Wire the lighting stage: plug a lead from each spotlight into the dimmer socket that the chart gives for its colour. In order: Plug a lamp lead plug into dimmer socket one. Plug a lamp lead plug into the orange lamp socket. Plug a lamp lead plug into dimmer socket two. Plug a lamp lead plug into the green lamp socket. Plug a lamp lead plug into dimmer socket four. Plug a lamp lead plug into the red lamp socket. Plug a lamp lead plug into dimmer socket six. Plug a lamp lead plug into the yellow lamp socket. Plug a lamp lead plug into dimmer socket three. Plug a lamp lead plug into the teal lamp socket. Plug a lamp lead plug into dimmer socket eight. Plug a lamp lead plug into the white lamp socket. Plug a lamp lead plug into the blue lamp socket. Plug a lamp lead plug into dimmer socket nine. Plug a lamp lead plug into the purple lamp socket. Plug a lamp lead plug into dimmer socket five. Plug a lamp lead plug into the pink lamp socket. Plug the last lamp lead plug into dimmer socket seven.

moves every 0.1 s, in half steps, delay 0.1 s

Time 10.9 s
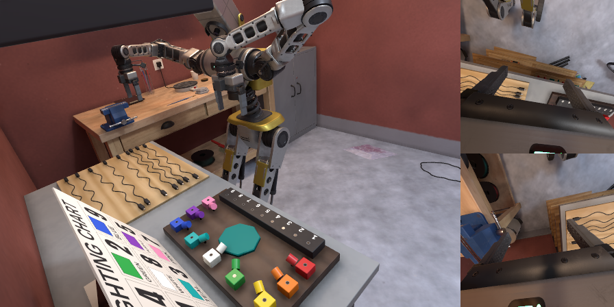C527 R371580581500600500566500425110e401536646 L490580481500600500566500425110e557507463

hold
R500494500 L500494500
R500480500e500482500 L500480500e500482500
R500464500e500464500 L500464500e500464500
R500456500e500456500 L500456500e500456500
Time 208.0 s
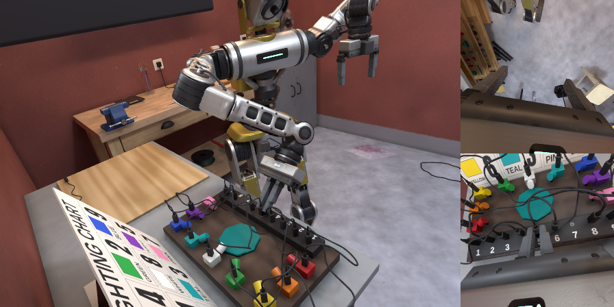C527 R503616386445569453435500576010e472539412 L595568476500600500594500535110e636495533

hold
hold
R500506502
R500498502e494486500
R500496502
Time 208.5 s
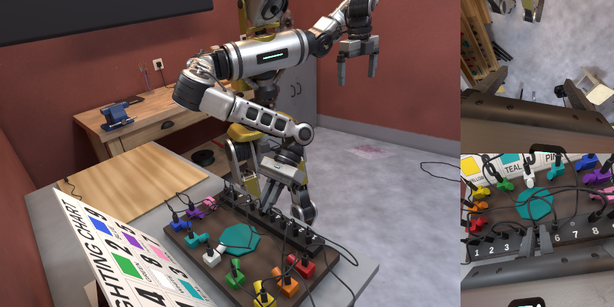C527 R503616386445570453435500576010e472540412 L595568476500600500594500535110e636495533

hold
hold
R500496502500500500511
hold
hold
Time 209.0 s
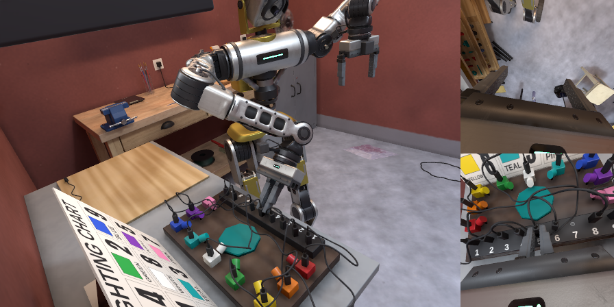C527 R502616386446570454435500576013e471538412 L595568476500600500594500535110e636495533

hold
R504496500
R506490504
R513474509
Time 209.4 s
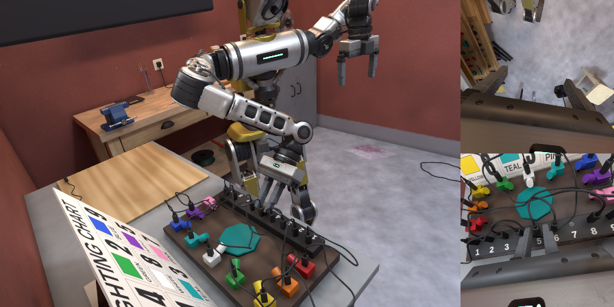C527 R503615387446570454435500576021e471538412 L595568476500600500594500535110e636495533

R519454516
R514432521498502496500
R500412520495506490500
R473414514492512481500
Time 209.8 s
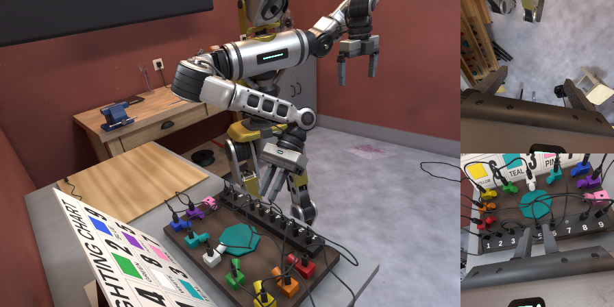C527 R506605390447571453435501576021e471533413 L595568476500600500594500535110e636495533

R443432511490518471500
R416460509487524463500
R398486508487526459500
R386502509489528459506e342522575
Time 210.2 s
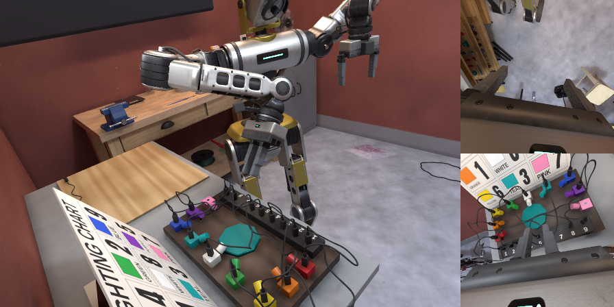C527 R492590393459578454451523584021e441527421 L595568476500600500594500535110e636495533

R382508510489528459500e344536601
R384510509491528459500e352550626
R387510511493530458500
R388510509495530458500
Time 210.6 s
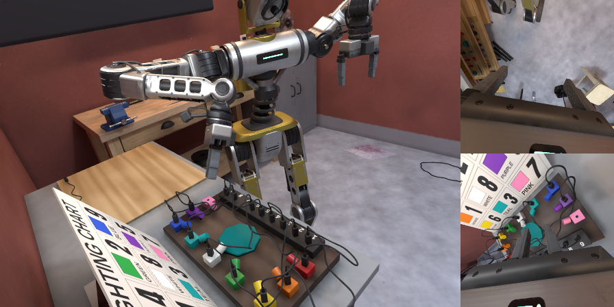C527 R470591395473585454475540588027e416533439 L595568476500600500594500535110e636495533

R384510509497530460500
R382514510497530460500
R384520509499532458500
R387528511501532458500e499556614
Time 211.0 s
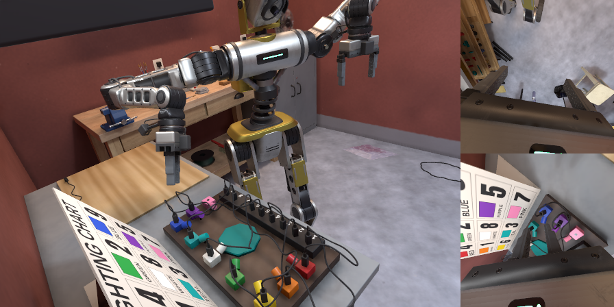C527 R445594397491589455509546588027e400549473 L595568476500600500594500535110e636496533

R389534511503532460500e509550588
R388538509505532459500e513542561
R388538509507532459500e511530539
R391538511507530459500e508520519
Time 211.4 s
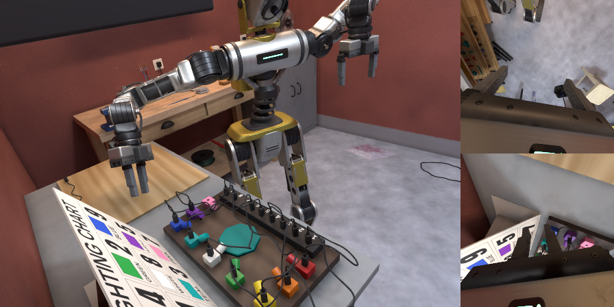C527 R421601400509590457544536583027e401560493 L595568476500600500594500535110e636495533

R390538509509530461500e506518502
R390538509511530463500e502514480
R396536508511526467500e499506464
R410532507508520475500
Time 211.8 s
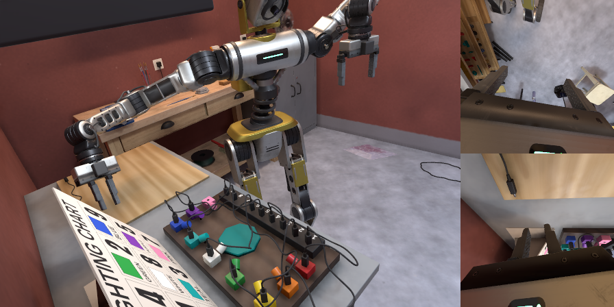C527 R397609402526587458569513571027e402564494 L595568476500600500594500535110e636495533

R436522505505512486500
R462512505504506494500
R484504501
R496502500
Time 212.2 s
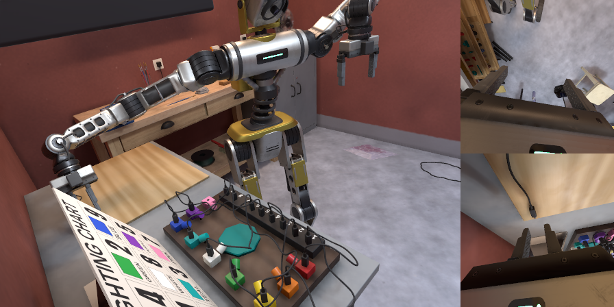C527 R382614403534584459576500564027e402563487 L595568476500600500594500535110e636495533

hold
hold
R500512498493500493500
R502524494485500485500
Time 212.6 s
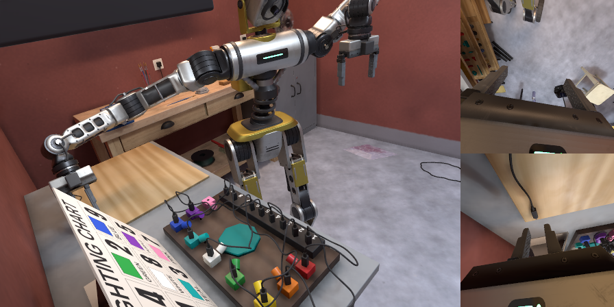C527 R382615403536583458577500564027e402564486 L595568476500600500594500535110e636495533

R503534492478500482500
R503540492476500482500
R502540496485500487500
R502532498
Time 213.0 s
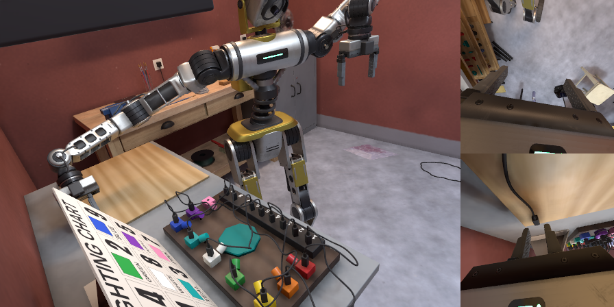C527 R382622402545572447577500564027e404570485 L595568476500600500594500535110e636495533

R500518500
R500508502
hold
R500502500
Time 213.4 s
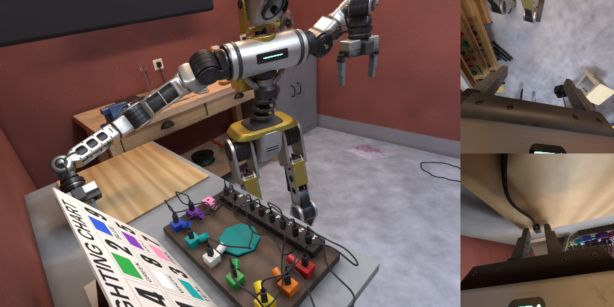C527 R383626402546571446576500564027e405572483 L595568476500600500594500535110e636495533

hold
R500500500500500500472
hold
hold
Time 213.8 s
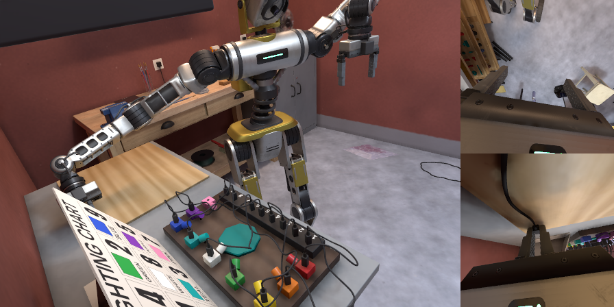C527 R383626402546571446576500564011e405572483 L595568476500600500594500535110e636495533

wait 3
R500486500498498502500e500502504
R502470500496492506500e497496508
R508454501489480513500e495490514
R516444503480466522500e493490519
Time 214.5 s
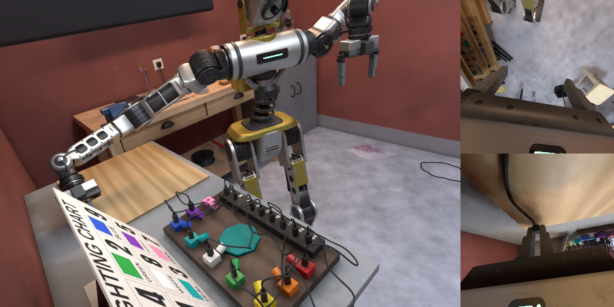C527 R383623402545571447575502566010e405572484 L595568476500600500594500535110e636495533

R526444504472452530500e496492522
R535450505467442537500e498496520
R539454505465438537500e499498518
R539456505465438537500e501502516
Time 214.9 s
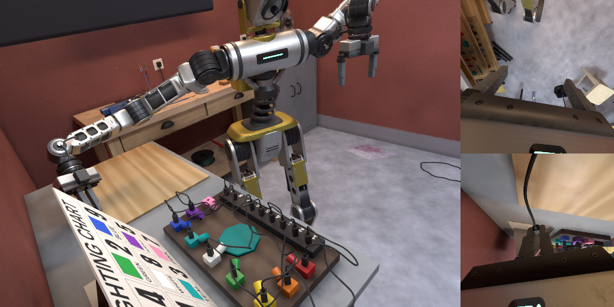C527 R388611402547572449545530584010e404570489 L595568476500600500594500535110e636495533

R543458507463438535500e501504512
R545462508463438535500e503506514
R549474508461438535500e505510516
R555486510461438535500e507514513
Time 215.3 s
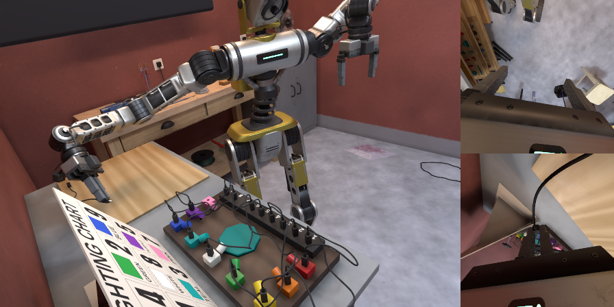C527 R398601404551572452485562577010e405571493 L595568476500600500594500535110e636495533

R557494509461438533500e511518515
R559500511461438533500e511520513
R561502511460438531500e511520515
R561500511458438531500e511518513
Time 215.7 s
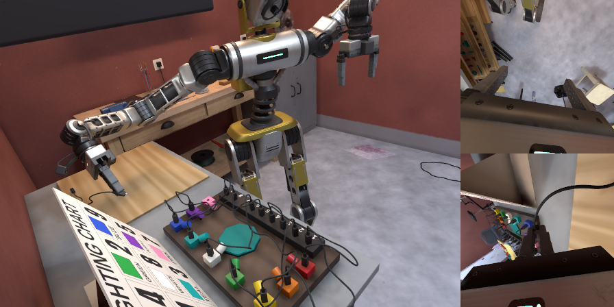C527 R409600406553572455444569545010e407574496 L595568476500600500594500535110e636495533

R559500511458436531500e513518511
R559502511458438529500e513518509
R561502511456438528500e511514509
R561502511456438528500e501496514
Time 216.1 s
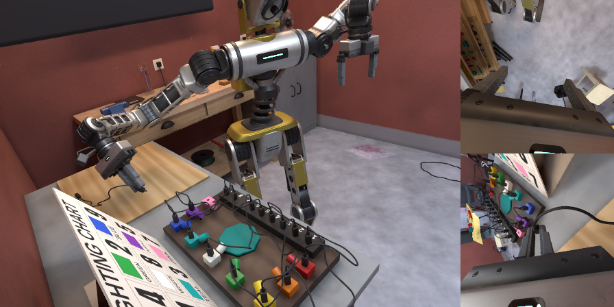C527 R424601409557572459418555484010e410579499 L595568476500600500594500535110e636495533

R559500511456438530500e489474517
R559500511456438528500e487474515
R561500511456440526500e489476513
R563502511458446523500e489474509
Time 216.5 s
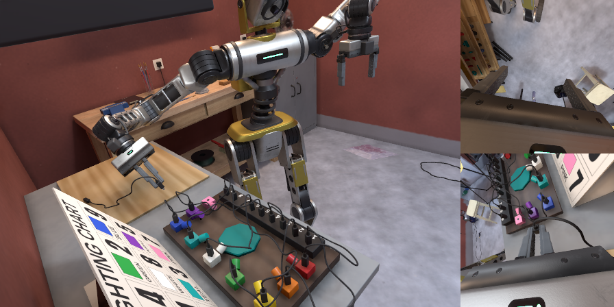C527 R436601411559571462427528438010e409575502 L595568476500600500594500535110e636495533

R561510507469458517500e490478503
R554516504479472510500e494488496
R540516499488486505500e496492494
R524514498e496490494
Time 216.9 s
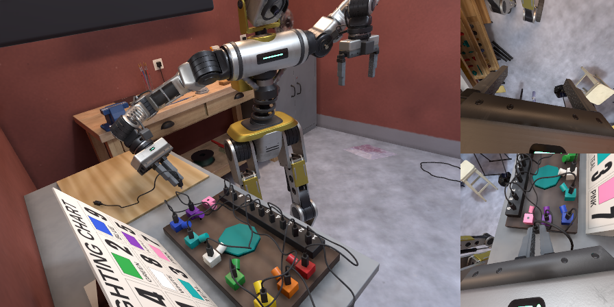C527 R449603412561571465449501414010e407571503 L595568476500600500594500535110e636495533

R510508497
hold
hold
hold
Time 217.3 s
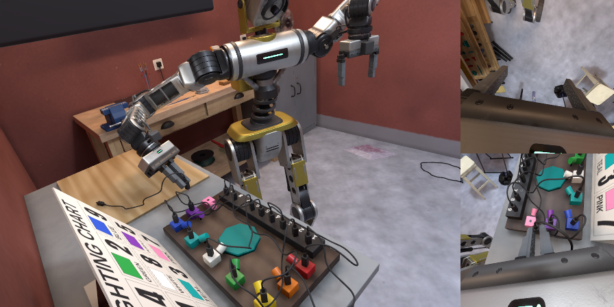C527 R452605412561571465450500413010e406570502 L595568476500600500594500535110e636495533

hold
R514502499
R528506498
R542508497
R548510496
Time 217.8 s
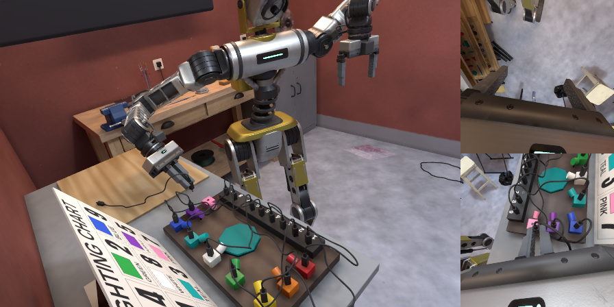C527 R458606411561571465450500413010e405569500 L595568476500600500594500535110e636495533

R542520497500498498500e499504482
R530528498e501510488
R516528499500500500500e502506494
R506522500
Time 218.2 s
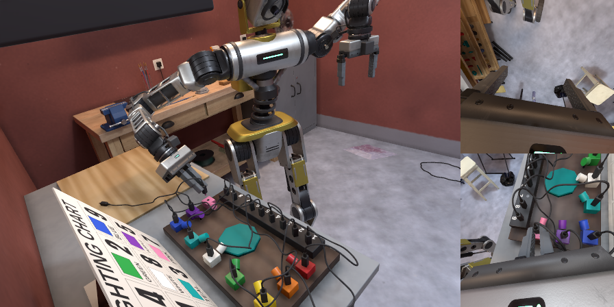C527 R465610410562570465451500413010e405570497 L595568476500600500594500535110e636495533

R500520500
R500520500
R500522500
R500524502
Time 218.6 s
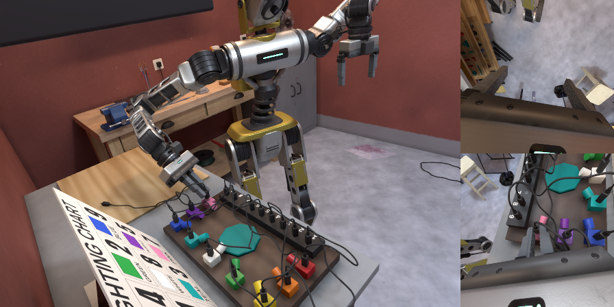C527 R465614410562570465451500413010e405570497 L595568476500600500594500535110e636495533

R500526502
R498526502
R498518502
hold
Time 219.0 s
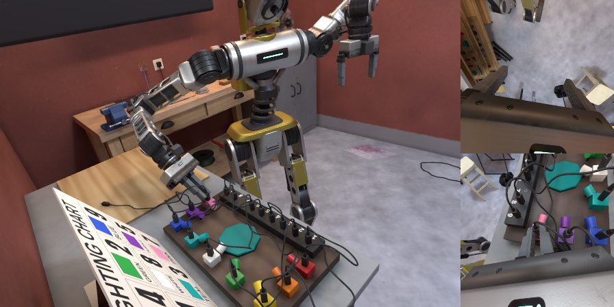C527 R465616410563569464451499413010e405570497 L595568476500600500594500535110e636495533

hold
R498508502
R498500502e500502498
R500498502
hold
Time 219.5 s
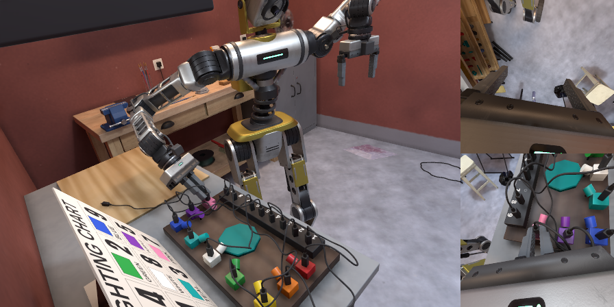C527 R465616410562570465451500413010e405571497 L595568476500600500594500535110e636495533

hold
hold
R498498502500500500511
hold
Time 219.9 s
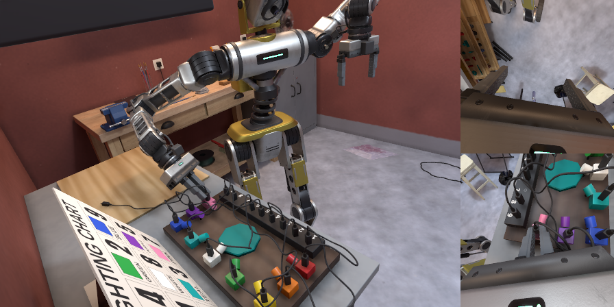C527 R465616410562570465451500413016e405571497 L595568476500600500594500535110e636495533

hold
R496494502
R490484505
R483466509
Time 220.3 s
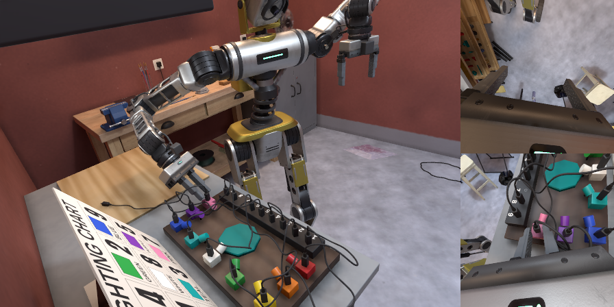C527 R464614411562570465450500413021e405570498 L595568476500600500594500535110e636495533

R477448512502500504500e497488516
R469428515505498512500e493478507
R463414517510498521500e487466491
R453426518515498533500e482460479
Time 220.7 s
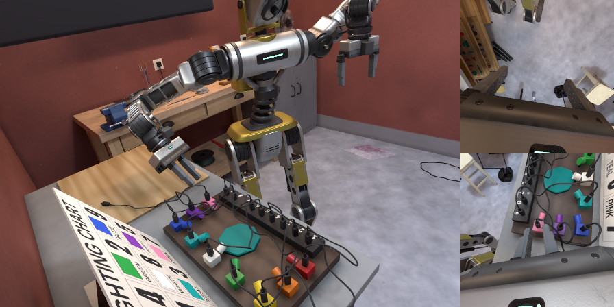C527 R457599414556577468451499413021e404565500 L595568476500600500594500535110e636495533

R439448519517496541500e482460473
R422484522518496543500e489468483
R406514526518496543506
R396532528520496545500
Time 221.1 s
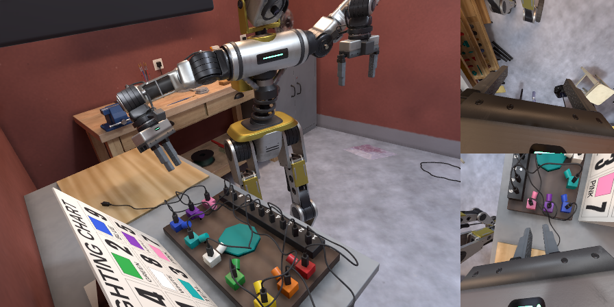C527 R441594419530593480454495411026e401558497 L595568476500600500594500535110e636495533

R392538529520496545500e495472506
R392538529520496545500e496478504
R392536531522496544500e496480502
R392536531522496544500e496478500
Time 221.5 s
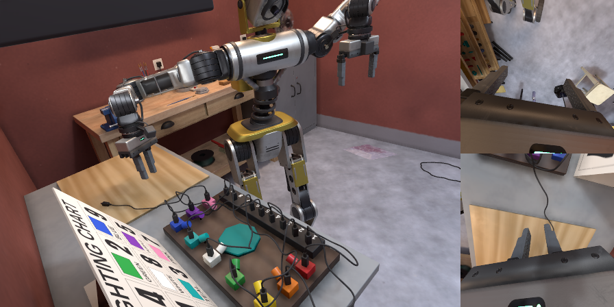C527 R418602426498600495459495409027e400553498 L595568476500600500594500535110e636495533

R390536531521496542500
R390534531521496542500
R392534531521496542500e496474494
R398532530519496541500e497482490
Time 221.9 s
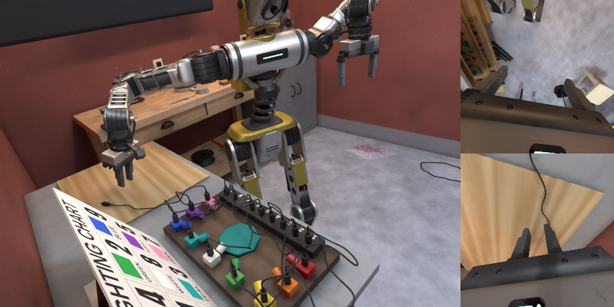C527 R394610433468594511463498407027e399547497 L595568476500600500594500535110e636495533

R406528528517496535500e497484490
R429522520512496523500e498488494
R455514512507498513500e500496496 Le500498500
R478506506
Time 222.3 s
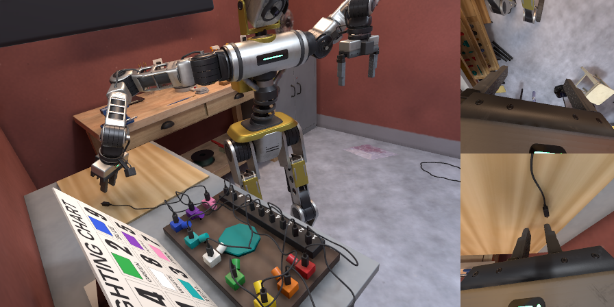C527 R378614438451585519465500406027e399545496 L595568476500600500594500535110e636496533

hold
R500502500
hold
R500502498500500502500
R497510490503498510500
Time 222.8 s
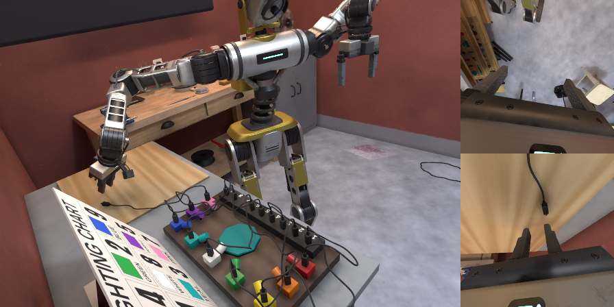C527 R378615438450585519465500406027e399545496 L595568476500600500594500535110e636495533

R495520482508498519500
R492530475510498525500
R492536473508496527500
R495536482506498520500
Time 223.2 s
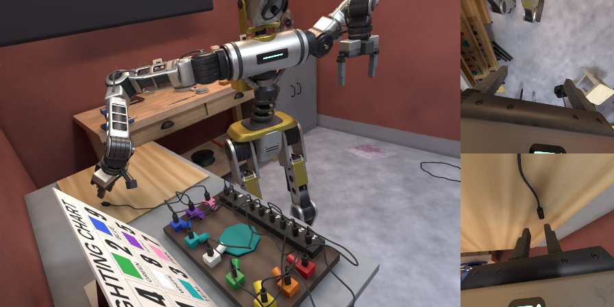C527 R376619435440577522466500406027e398544486 L595568476500600500594500535110e636495533

R498532494e504494455
R500522500e502492480
R502510500
R500504500
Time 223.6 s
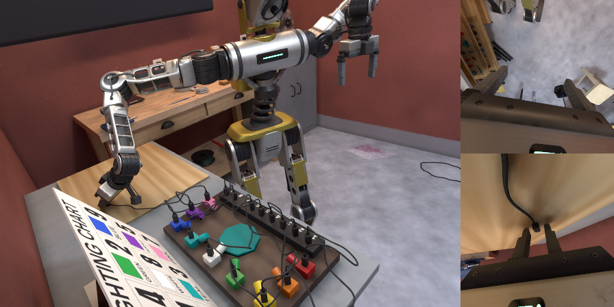C527 R376626432433571524467500406027e399543475 L595568476500600500594500535110e636495533

hold
R500500500
R500500500500498500472
hold
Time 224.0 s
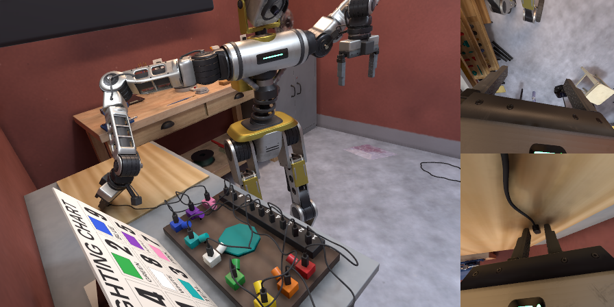C527 R376626432433571523467500406027e399543475 L595568476500600500594500535110e636495533

R500500500500500500500
hold
hold
hold
R502482500
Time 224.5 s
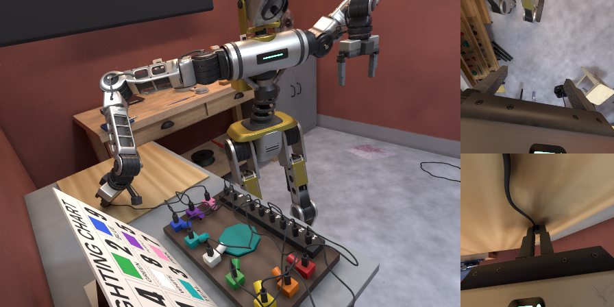C527 R376626432433571523467500406010e399543475 L595568476500600500594500535110e636495533

R506464500498502500500
R518440497486508501500
R535422489474514502500
R557416483460522501500e498508546
